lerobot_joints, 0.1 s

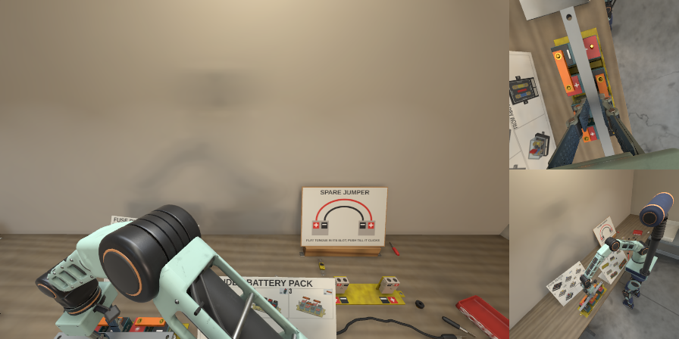R joints -61 52 13 77 -12 53 -14, 245 557 135, -1 0 -100, -100 0 1, 23. Torso joints 450. Base. Camera 12 135 797, 90 0 -44, 0 -100 0
{"j1.pos": -60.9, "j2.pos": 51.7, "j3.pos": 12.6, "j4.pos": 77.1, "j5.pos": -11.7, "j6.pos": 52.6, "j7.pos": -13.9, "grip.pos": 17, "t1.pos": 450.0, "forward.pos": 0.0, "left.pos": 0.0, "turn_left.pos": 0.0}

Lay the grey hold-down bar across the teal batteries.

{"j1.pos": -60.5, "j2.pos": 52.1, "j3.pos": 12.5, "j4.pos": 76.4, "j5.pos": -11.8, "j6.pos": 53.0, "j7.pos": -14.4, "grip.pos": 9, "t1.pos": 450.0, "forward.pos": 0.0, "left.pos": 0.0, "turn_left.pos": 0.0}
